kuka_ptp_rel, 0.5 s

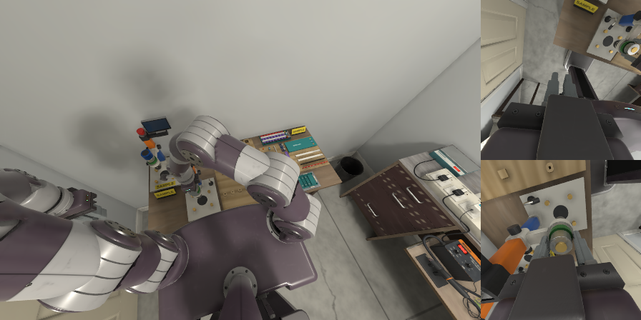R joints -49 35 29 88 -1 27 142, 333 117 209, 1 0 -100, -100 5 -1, 47. L joints 47 0 -1 136 0 45 -39, 231 372 416, 0 0 -100, 14 -99 0, 13. Torso joints 915. Base. Camera 7 -16 925, 50 -14 -86, -27 -96 0

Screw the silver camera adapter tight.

R: PTP_REL {A1 0.09, A2 -0.05, A3 0.01, A4 0.04, A5 0.23, A6 -0.06, A7 -57.06}
R: GRIP(46.9)
